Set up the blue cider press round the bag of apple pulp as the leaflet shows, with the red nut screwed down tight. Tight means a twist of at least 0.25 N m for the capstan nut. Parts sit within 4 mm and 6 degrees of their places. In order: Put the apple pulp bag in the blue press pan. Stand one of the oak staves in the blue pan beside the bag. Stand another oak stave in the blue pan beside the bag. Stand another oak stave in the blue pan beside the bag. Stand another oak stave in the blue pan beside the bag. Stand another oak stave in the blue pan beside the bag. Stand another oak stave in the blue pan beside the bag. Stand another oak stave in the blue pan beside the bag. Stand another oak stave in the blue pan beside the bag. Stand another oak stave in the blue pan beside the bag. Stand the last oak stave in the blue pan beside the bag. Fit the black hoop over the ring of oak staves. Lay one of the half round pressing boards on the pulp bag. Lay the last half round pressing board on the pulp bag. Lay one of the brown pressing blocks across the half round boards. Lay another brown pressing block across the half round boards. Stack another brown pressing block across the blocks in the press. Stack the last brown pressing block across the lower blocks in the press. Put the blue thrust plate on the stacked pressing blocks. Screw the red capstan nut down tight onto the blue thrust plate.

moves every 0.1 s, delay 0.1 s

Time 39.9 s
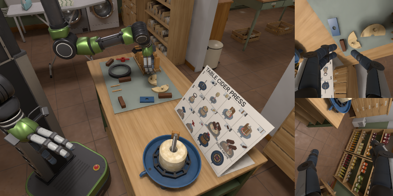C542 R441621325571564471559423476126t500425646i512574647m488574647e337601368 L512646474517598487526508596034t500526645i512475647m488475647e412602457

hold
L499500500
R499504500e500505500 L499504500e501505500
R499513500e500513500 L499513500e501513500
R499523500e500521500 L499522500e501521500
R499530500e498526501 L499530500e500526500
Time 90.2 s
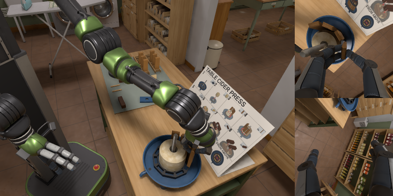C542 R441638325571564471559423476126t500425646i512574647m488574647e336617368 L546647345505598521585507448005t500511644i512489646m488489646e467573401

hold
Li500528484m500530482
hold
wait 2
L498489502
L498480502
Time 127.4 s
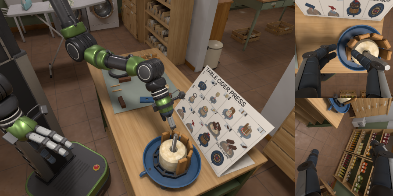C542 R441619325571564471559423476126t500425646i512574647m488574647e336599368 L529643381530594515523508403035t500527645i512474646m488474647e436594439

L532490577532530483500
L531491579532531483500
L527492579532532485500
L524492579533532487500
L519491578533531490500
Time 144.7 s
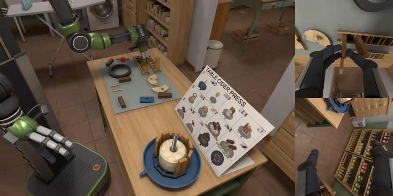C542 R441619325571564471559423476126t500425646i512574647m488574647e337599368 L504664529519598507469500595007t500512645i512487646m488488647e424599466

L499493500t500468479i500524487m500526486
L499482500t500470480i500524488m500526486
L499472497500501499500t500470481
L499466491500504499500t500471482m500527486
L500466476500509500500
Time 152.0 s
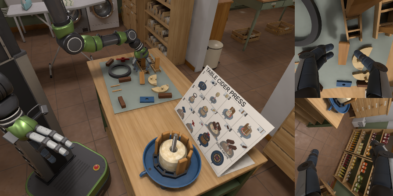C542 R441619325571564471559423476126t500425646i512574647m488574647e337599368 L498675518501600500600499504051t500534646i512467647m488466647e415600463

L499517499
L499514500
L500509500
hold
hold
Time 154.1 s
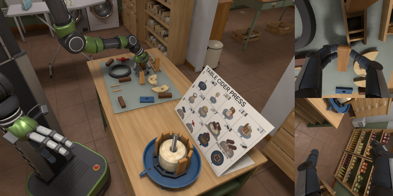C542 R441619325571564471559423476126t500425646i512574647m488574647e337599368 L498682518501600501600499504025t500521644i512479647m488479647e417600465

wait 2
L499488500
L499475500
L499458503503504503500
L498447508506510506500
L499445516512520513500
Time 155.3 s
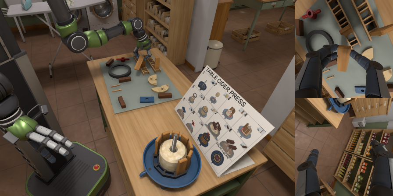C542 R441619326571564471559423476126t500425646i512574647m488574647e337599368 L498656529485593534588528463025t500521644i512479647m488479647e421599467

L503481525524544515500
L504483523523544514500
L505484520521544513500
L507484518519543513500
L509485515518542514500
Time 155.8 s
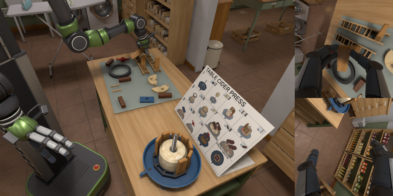C542 R441619325571564471559423476126t500425646i512574647m488574647e337599368 L501648540500574568546560435025t500521644i512479647m488479647e420599466

L510485512517541515500
L511486509516540515500
L512486507516539515500
L512487505515539514500
L512488502514538515500
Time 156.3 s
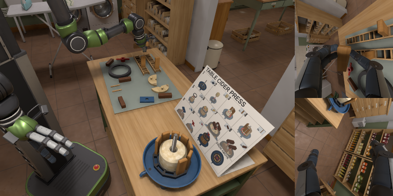C542 R441619325571564471559423476126t500425646i512574647m488574647e337599368 L506642545529559575494580440025t500521644i512479647m488479647e419599465

L511490500513538515500
L511492499513538516500
L510494498512538516500t500469485i500528487m500529487
L510495497511537517500
L509497496510537518500
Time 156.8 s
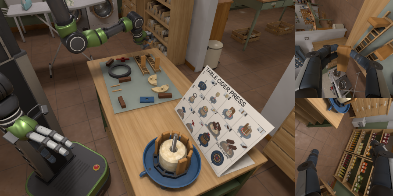C542 R441619325571564471559423476126t500425646i512574647m488574647e337599368 L512639544555555563451582471025t500521644i512479647m488479647e419599465

L508499495510537520500
L506501495510536521500
L504502494511536522500
L502504494512536523500
L501504494513536523500
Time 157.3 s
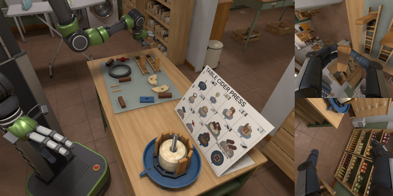C542 R441619325571564471559423476126t500425646i512574647m488574647e337599368 L515639542565565540426565515025t500521644i512479647m488479647e422599467

L499505495514536524500
L498506495514536524500
L495507496514536525500
L493507497514537525500
L491506499514537526500
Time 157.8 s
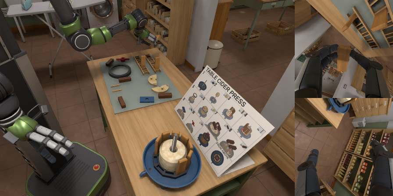C542 R441619325571564471559423476126t500425646i512574647m488574647e337599368 L515643540556580522430532563025t500521644i512479647m488479647e425598468

L489506500513537527500
L487505501513537529500
L486504503512537531500
L485501504512536533500t500470486
L484499505511536534500
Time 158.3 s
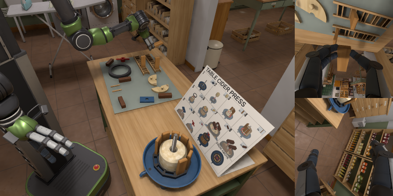C542 R441619325571564471559423476126t500425646i512574647m488574647e337599368 L510645540530594515468495594025t500521644i512479647m488479647e427598469

L484497506511535535500
L485494506511534536500
L487490507512533536500
L488488506513532537500
L489485506514531537500
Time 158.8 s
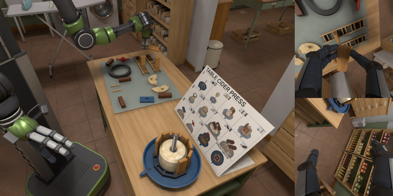C542 R441619326571564471559423476126t500425646i512574647m488574647e337599368 L504644543491596526523477594025t500521644i512479647m488479647e430597469

L490484506515530537500
L491484505516529537500
L491485505518528536500
L492488505521527535500
L492494505524527534500
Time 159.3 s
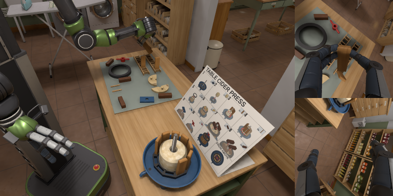C542 R441619325571564471559423476126t500425646i512574647m488574647e337599368 L500638546463573557570482569025t500521644i512479647m488479647e429598466

L492505505527526532500
L493519505528525529500
L494540504525521523500
L496558503520516517500
L497560502513510510500
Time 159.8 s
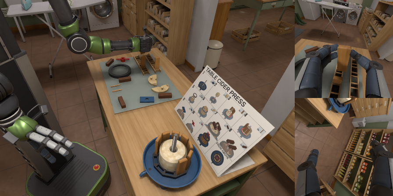C542 R441619325571564471559423476126t500425646i512574647m488574647e337599368 L497643549465530589593496538025t500521644i512479647m488479647e425599464

L499551501
L499531500
L499515500500501500500
hold
hold
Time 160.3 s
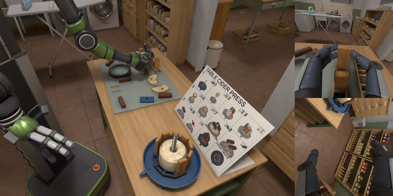C542 R441619326571564471559423476126t500425646i512574647m488574647e337599368 L498659550470520593595500531025t500521644i512479647m488479647e433597467

hold
hold
hold
hold
hold
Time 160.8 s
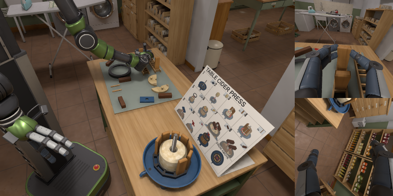C542 R441619325571564471559423476126t500425646i512574647m488574647e337599368 L497659550470520593595500531025t500521644i512479647m488479647e433597467

L498504501500498501500
L498509502500496501500
L498514502500496501500t500471487i500529486m500529486
L499515501
L499516500
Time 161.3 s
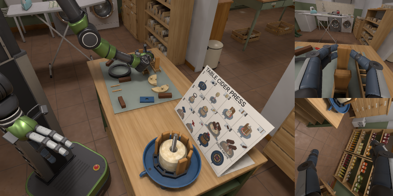C542 R441619325571564471559423476126t500425646i512574647m488574647e337599368 L497662550466520592594500534025t500522644i512480646m488479647e440594470

L499514500
L499509500
hold
hold
hold
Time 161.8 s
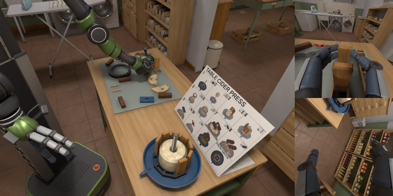C542 R441619326571564471559423476126t500425646i512574647m488574647e337599368 L497667550466520592594501535025t500522645i512480646m488480646e446591472

hold
hold
hold
L498500500
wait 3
Lt500484495i500515495m500515495
Lt500499500i500501500m500501500
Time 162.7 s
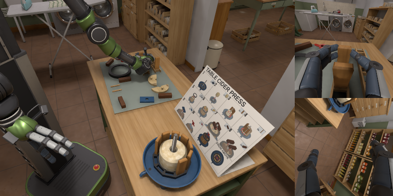C542 R441619325571564471559423476126t500425646i512574647m488574647e337599368 L497667550466520592594500535025t500523645i512480646m488480646e446591472

Lt500501500i500499500m500499500
Lt500502500i500497500m500497500
Lt500503500i500497500m500497500
Lt500504500i500494500m500494500
Lt500504500
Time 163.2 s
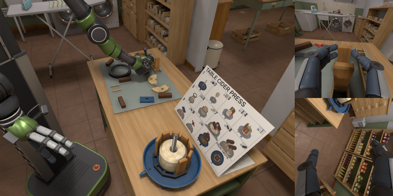C542 R441619326571564471559423476126t500425646i512574647m488574647e337599368 L497667550466520592594501535034t500527645i512476647m488476647e446591472

Lt500502500
hold
hold
L499494500
L499485500
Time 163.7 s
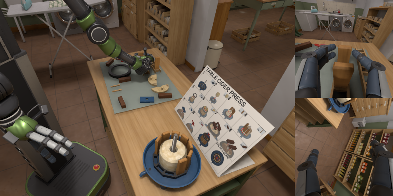C542 R441619325571564471559423476126t500425646i512574647m488574647e337599368 L497667551466520592594501535040t500529645i512472647m488472647e446591472

L499475500
L499466499
L498468499500500500500
L498478499
hold
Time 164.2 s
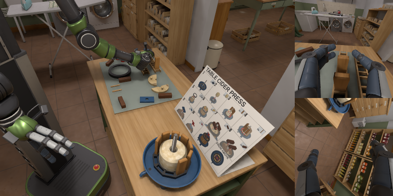C542 R441619325571564471559423476126t500425646i512574647m488574647e337599368 L497657550466521592594501535040t500529645i512472647m488472647e434596468

hold
hold
hold
L502492499496495498500t500498500i500503500m500503500
L506486497490489495500t500493499i500506499m500506499
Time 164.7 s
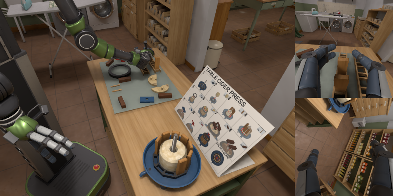C542 R441619325571564471559423476126t500425646i512574647m488574647e337599368 L497656550465521591593501536039t500529645i512472647m488472647e432597467

L512484495484482491500t500498500i500502500m500502500
L515489493479477488500t500491498i500508498m500508498
L517493492477474485500t500502500i500499500m500499500
L518496492477473483500
L517496493478472481500
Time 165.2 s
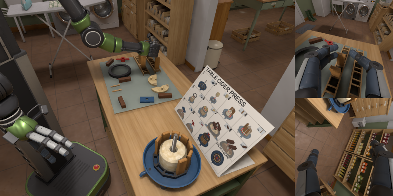C542 R441619325571564471559423476126t500425646i512574647m488574647e337599368 L503652547446550568579500562031t500525645i512476646m488476646e443593470

L516496493480472480500t500502501
L515495493482472478500
L515496493484472476500
L515496493486472475500
L515496493488472474500
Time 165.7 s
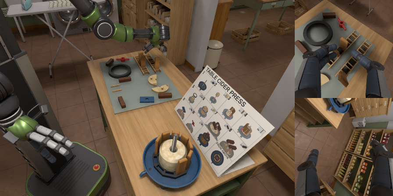C542 R441619326571564471559423476126t500425646i512574647m488574647e336599368 L509652544448580530549500587034t500527645i512475646m488475646e453586477

L514497492490472473500
L514497492492472472500
L513497491494473472500
L513497491496473472500
L513498491498473471500
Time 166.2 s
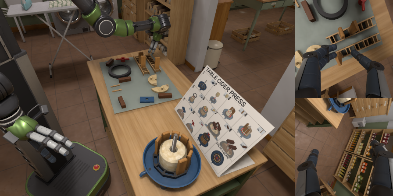C542 R441619326571564471559423476126t500425646i512574647m488574647e336599368 L516652540476597504511499599034t500527646i512475646m488475646e451587480

L514499490500473471500
L514501489502473472500
L513504490504475474500
L510511492504480479500
L506516494503487486500
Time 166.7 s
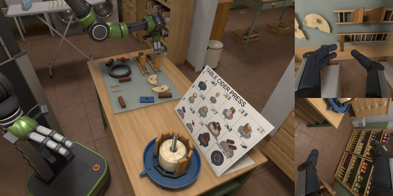C542 R441619325571564471559423476126t500425646i512574647m488574647e337599368 L523653536513599504475500597034t500527646i512475646m488475646e444591476

L502514497502493492500
hold
L499503499
hold
hold
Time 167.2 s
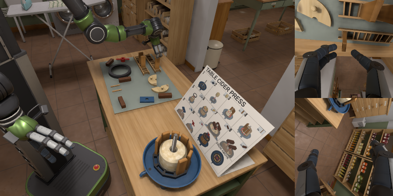C542 R441619326571564471559423476126t500425646i512574647m488574647e337599368 L524657535520598507469500595034t500527646i512475646m488475646e442592475

hold
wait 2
L499505501t500496500i500503500m500504500
L499511501t500495500i500504500
L499515501t500495500m500504500
L499515501t500495500i500504500m500504500
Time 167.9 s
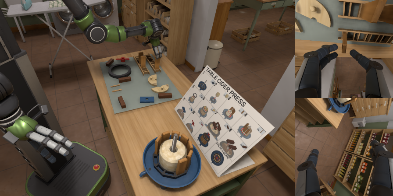C542 R441619326571564471559423476126t500425646i512574647m488574647e337599368 L524660535520598506469500595027t500522646i512478646m488478646e443592475

L499512500t500495500i500504500m500504500
L499508500t500495500i500504500m500504500
Lt500495500i500504500m500504500
Lt500495500i500504500m500504500
Lt500495500i500504500m500504500
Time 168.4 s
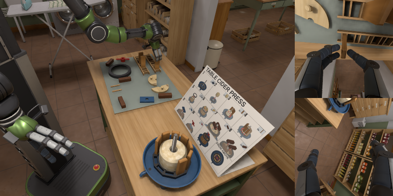C542 R441619326571564471559423476126t500425646i512574647m488574647e337599368 L524664535520598506469500595014t500515646i512483646m488484646e443592476

Lt500495500i500504500m500504500
Lt500495500i500504500m500504500
Lt500499500i500499500m500501500
Lt500488494i500509496m500509496
Lt500476486i500519491m500519491
L498493500t500469479i500526487m500526487
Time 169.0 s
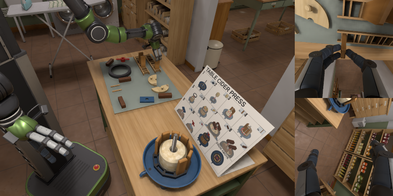C542 R441619326571564471559423476126t500425646i512574647m488574647e337599368 L524664535520598506469500595007t500511645i512486646m488487646e443592476

L498482500
L498472497499501500500t500471481
L498468492499502500500t500472482
L497468479499507500500
L496470461500513501500
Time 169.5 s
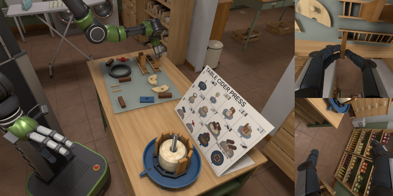C542 R441619326571564471559423476126t500425646i512574647m488574647e336599368 L524656534520598505470501596005t500509644i512486646m488487646e441593474

L495472443499518501500
L495475429499522501500
L494478421499524501500
L494481418499525501500
L493482417498525501500
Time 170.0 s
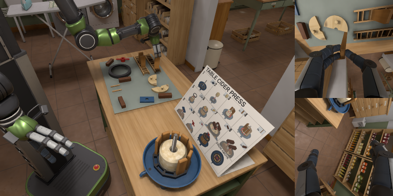C542 R441619325571564471559423476126t500425646i512574647m488574647e337599368 L522645509519598500497501600005t500509644i512486646m488487646e429598464

L493483418498524500500
L494483417498523500500
L494483417498522500500
L494483417497521501500
L494483417497520501500
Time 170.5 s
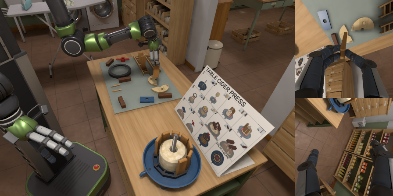C542 R441619325571564471559423476126t500425646i512574647m488574647e337599368 L519639476517598493529502596005t500509644i512486646m488487646e419600458

L494483417497519501500t500473483i500526487m500526486
L494483417498518500500
L494482417498518500500
L494482417497518500500
L494482416497519500500
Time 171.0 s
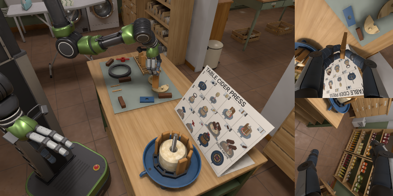C542 R441619325571564471559423476126t500425646i512574647m488574647e337599368 L517632442514598487553504585005t500509644i512486646m488487646e419600454

L495482416497519500500
L495482416498520501500
L495482417498520501500
L495482417498521501500
L495481417498523500500
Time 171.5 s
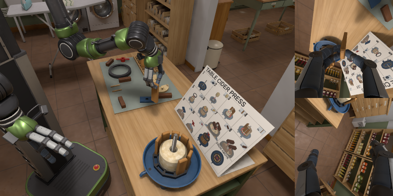C542 R441619325571564471559423476126t500425646i512574647m488574647e336599368 L514625408508598481574506567005t500509644i512486646m488487646e426598446

L496480417498525500500
L496480417499528500500
L497483421499529500500
L497489426499529500500
L498501436499526499500
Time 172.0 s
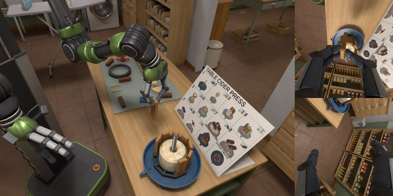C542 R441619325571564471559423476126t500425646i512574647m488574647e336599368 L512618374501598479593507536005t500509644i512486646m488487646e436593432

L498515448499522499500
L498533461499517499500
L499551473499513499500
L499560483499509500500
L499560491
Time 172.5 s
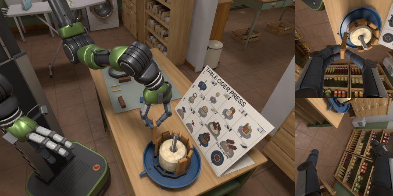C542 R441619325571564471559423476126t500425646i512574647m488574647e336599368 L511628355495598479599507509005t500509644i512486646m488487646e437590426

L499551497
L500541501t500474484m500527486
L500529502
hold
L499507502
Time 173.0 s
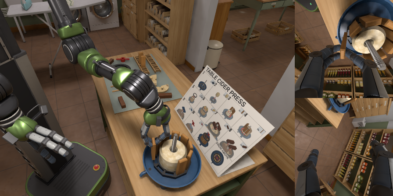C542 R441619325571564471559423476126t500425646i512574647m488574647e336599368 L511647354494598479600507506005t500509644i512486646m488487646e437591427

hold
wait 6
L500499501
hold
hold
L503500501500501500500
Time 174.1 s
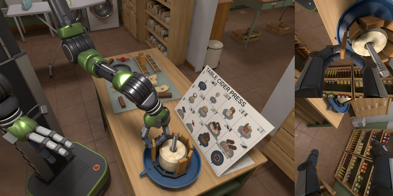C542 R441619325571564471559423476126t500425646i512574647m488574647e336599368 L511648354495598479600507506005t500509644i512486646m488487646e437591427

L507502501
L509505501
L508508501500501501500
L505512501
L502514501
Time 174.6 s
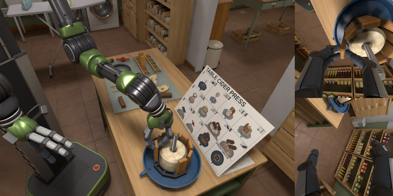C542 R441619325571564471559423476126t500425646i512574647m488574647e336599368 L514650354493598479600508505005t500509644i512486646m488487646e439590426

L500515501
L499512501
L499508501t500474485i500527486m500527485
hold
L500501501
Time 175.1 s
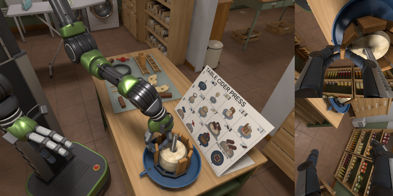C542 R441619325571564471559423476126t500425646i512574647m488574647e336599368 L514655354493598479600508505005t500509644i512486646m488487646e439589426

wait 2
L499500501500500499500t500480490i500521491m500521490
L499499501500500498500t500493497i500507497m500508497
L498499500500500497500t500501500i500499500m500499500
L498499500500500495500t500502500i500498500m500498500
L496499500500499492500t500503500i500497500m500497500
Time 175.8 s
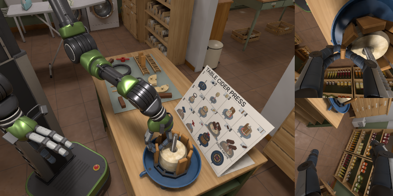C542 R441619325571564471559423476126t500425646i512574647m488574647e336599368 L514655354495598479600506505007t500511645i512486646m488486646e439590426

L495497501501499490500t500503500i500496500m500496500
L495488500501499492500t500514500i500489500m500489500
L497478502i500491500m500491500
L498472506500498498500i500494500
L498473514500496500500t500504501
